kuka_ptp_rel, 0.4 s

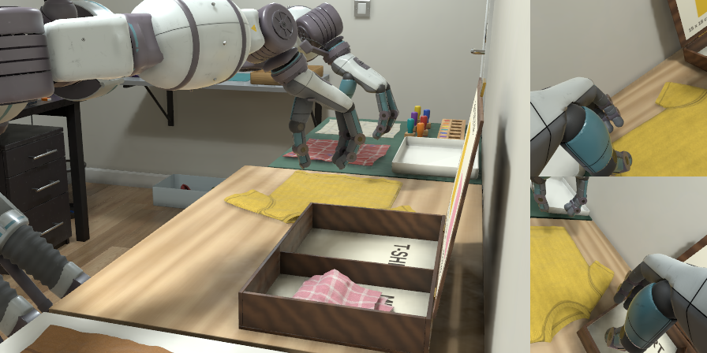R joints 136 46 -93 111 76 -61 40, 754 -68 152, -1 0 -100, 86 52 -1, 43, tips 21 26 153, 30 90 154, 6 90 155. L joints 119 57 -74 112 62 -77 51, 783 233 146, 0 -1 -100, -100 6 0, 44, tips 21 -26 153, 30 -90 155, 6 -90 154. Torso joints 279. Base. Camera 998 -1203 438, -29 92 -27, 95 30 0

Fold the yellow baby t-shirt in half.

R: PTP_REL {A1 -1.25, A2 -5.94, A3 -0.93, A4 -1.38, A5 -7.90, A6 -4.93, A7 15.39}
R: GRIP(43.6)
L: PTP_REL {A1 -1.78, A2 1.40, A3 -0.50, A4 -1.45, A5 -1.10, A6 2.29, A7 -1.52}
L: GRIP(43.7)
SET_torso({t1 1.2})
